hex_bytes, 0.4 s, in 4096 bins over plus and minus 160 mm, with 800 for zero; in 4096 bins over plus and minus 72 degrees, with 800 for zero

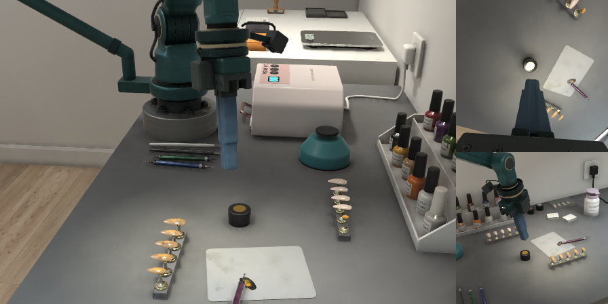R 3 310 639, 6 98 -19, 39 -20 -90, 0. Camera 406, 0 42 91, 100 0 0

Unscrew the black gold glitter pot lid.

81580C8A68ED7A3BD1FEC
